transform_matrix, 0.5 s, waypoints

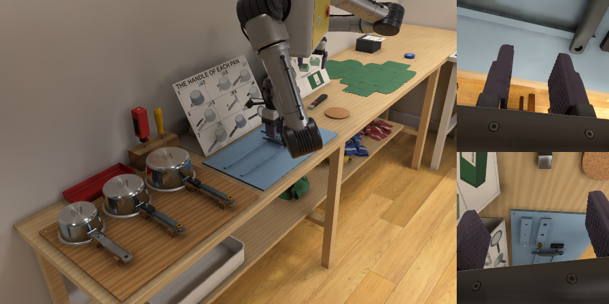R 29 -464 182, 1 14 -99, -100 6 0, 94. L 54 28 92, 0 0 -100, -29 -96 0, 36. Base. Camera -350 1415 865, 34 -79 -51, -93 -37 -4
right matrix: -0.057 -0.998 0.009 0.029 -0.989 0.057 0.137 -0.464 -0.137 -0.001 -0.991 0.182; gripper: 0.094
left matrix: 0.956 -0.293 0.005 0.054 -0.293 -0.956 0.001 0.028 0.004 -0.003 -1.000 0.092; gripper: 0.036
base: 0.000 0.000 0.000

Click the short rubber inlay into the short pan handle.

right matrix: -0.057 -0.998 0.009 0.029 -0.989 0.057 0.138 -0.464 -0.138 -0.001 -0.990 0.182
left matrix: 0.956 -0.293 0.004 0.028 -0.293 -0.956 -0.002 -0.034 0.004 0.001 -1.000 0.066
